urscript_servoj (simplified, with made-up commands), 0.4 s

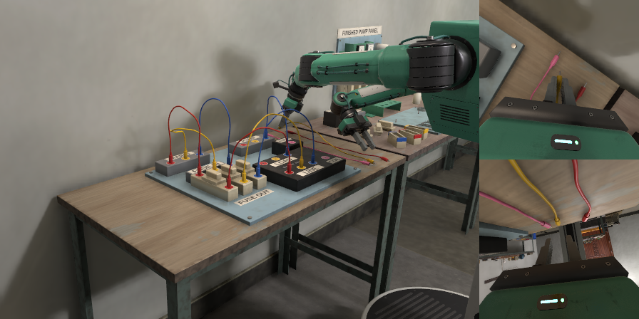R joints 70 18 -95 82 -56 94 -110, 427 -8 46, -81 11 -58, -13 -99 0, 29. L joints 81 2 -102 42 71 -70 -99, 819 62 47, 31 19 -93, 55 -84 1, 11. Torso joints 611. Base. Camera -567 1284 558, 76 -55 -34, -58 -81 2
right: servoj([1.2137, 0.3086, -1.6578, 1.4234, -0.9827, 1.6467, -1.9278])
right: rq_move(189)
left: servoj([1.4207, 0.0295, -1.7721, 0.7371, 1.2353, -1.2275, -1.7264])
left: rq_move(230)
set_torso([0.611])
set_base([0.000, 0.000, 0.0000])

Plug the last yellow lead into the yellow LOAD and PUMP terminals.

right: servoj([1.1743, 0.3108, -1.6934, 1.4112, -1.0089, 1.5986, -1.9583])
right: rq_move(197)
left: servoj([1.4216, 0.0295, -1.7722, 0.7381, 1.2352, -1.2284, -1.7258])
left: rq_move(255)
set_base([0.000, 0.000, -0.0001])
